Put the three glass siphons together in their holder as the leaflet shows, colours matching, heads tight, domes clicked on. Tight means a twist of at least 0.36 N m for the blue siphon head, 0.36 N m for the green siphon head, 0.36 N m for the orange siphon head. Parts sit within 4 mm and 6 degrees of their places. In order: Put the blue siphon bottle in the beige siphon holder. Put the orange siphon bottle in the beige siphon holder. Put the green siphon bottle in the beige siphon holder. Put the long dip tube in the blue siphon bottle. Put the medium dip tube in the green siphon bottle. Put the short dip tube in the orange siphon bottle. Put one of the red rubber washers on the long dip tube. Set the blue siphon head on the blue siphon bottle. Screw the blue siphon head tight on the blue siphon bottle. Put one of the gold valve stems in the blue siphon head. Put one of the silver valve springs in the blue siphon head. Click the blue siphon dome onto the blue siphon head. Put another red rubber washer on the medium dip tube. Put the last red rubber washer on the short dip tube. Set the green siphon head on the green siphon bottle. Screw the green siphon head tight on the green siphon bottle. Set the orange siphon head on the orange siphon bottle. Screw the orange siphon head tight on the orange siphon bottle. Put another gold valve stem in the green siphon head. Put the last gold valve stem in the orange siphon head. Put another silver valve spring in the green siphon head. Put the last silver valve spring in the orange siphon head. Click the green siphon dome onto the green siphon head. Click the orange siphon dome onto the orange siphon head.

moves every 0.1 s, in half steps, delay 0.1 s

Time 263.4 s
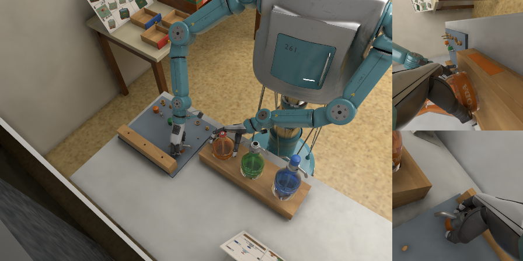C555 R456783423499600499462498408041t515518624i523574626m506574626e469682495 L505770413449558436578500438096t515510624i521395624m504396625e608707408

Rt500504500i500494500m500499500 Lt500503499m500505500
Rt500499500i500497500 Lm500505500
Rt501509499i500496499m500494498 Lm500505500
Rt501517497i499492498m500490497 Lt500496501i500503501m500501500
Rt501519496i499491498m500490497 Lt500485504i499510503m500504501
Rt501520496i499490498m500489497 Lt500475505i499516504m500508501
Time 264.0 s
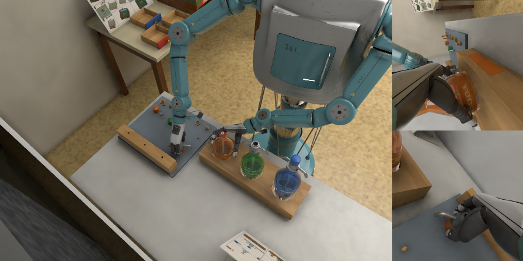C555 R456783423499600499462498408035t515521625i524570626m506570625e469682495 L505770413449558436578500438096t515511623i521396625m504402625e608707408

Lt500474503i499517503m500510500
Lt500472503i499519503m500512499
Rt502519495 Lt500474503m500513499
hold
Li500515503
hold
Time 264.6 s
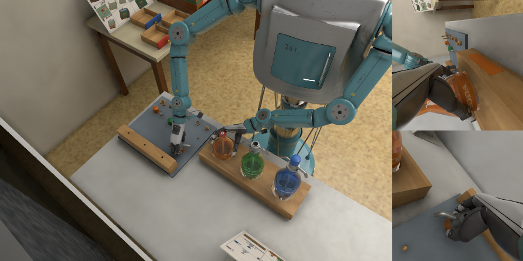C555 R456783423499600499462498408034t515521624i524570626m507570626e469682495 L505770413449557436578500438090t515506625i521400626m504403625e608707408

R500492500
R498474499
R500450497t501521495i498490497
R505428496t501522494i498489497m499489496
R518414496t502525494i498488497m499487496
R535406493t502527492i498487496m500486495
